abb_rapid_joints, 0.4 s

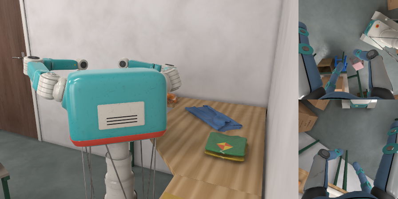R joints 82 40 -60 91 86 -100 22, 490 -132 137, -1 -1 -100, 71 70 -1, 35, tips 0 -24 124, 97 0 108, 0 24 123, -96 0 108. L joints 95 44 -81 88 -80 85 -47, 505 136 138, 0 0 -100, -34 -94 0, 35, tips 0 24 124, 96 0 108, 0 -24 123, -95 0 109. Torso joints 368. Base. Camera -1054 164 564, 92 -28 -28, -29 -96 0
T_ROB_R: MoveAbsJ [81.5,39.8,-60.0,91.2,86.2,-100.4,21.7], vmax, fine, tool0;
T_ROB_R: g_MoveTo 34.5;
T_ROB_R: Set_thumb [0.0,-24.2,123.7];
T_ROB_R: Set_index [96.5,0.0,108.2];
T_ROB_R: Set_middle [0.0,23.8,123.4];
T_ROB_R: Set_ring [-96.3,0.0,108.5];
T_ROB_L: MoveAbsJ [95.5,44.2,-81.2,88.1,-80.4,84.6,-47.3], vmax, fine, tool0;
T_ROB_L: g_MoveTo 34.6;
T_ROB_L: Set_thumb [0.0,23.8,123.6];
T_ROB_L: Set_index [96.2,0.0,108.3];
T_ROB_L: Set_middle [0.0,-24.3,123.4];
T_ROB_L: Set_ring [-95.3,0.0,109.4];
Set_torso [368.1];
Set_base [0.0,0.0,0.0];

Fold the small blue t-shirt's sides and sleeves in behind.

T_ROB_R: MoveAbsJ [81.4,40.0,-60.0,91.3,86.2,-100.4,21.7], vmax, fine, tool0;
T_ROB_R: g_MoveTo 34.6;
T_ROB_R: Set_index [96.9,0.0,108.0];
T_ROB_R: Set_ring [-95.7,0.0,108.7];
T_ROB_L: MoveAbsJ [95.5,43.9,-81.2,87.8,-80.4,84.6,-47.3], vmax, fine, tool0;
T_ROB_L: g_MoveTo 34.3;
T_ROB_L: Set_index [95.5,0.0,108.2];
T_ROB_L: Set_middle [0.0,-23.8,123.4];
T_ROB_L: Set_ring [-96.5,0.0,108.7];
Set_base [2.8,7.4,-8.7];
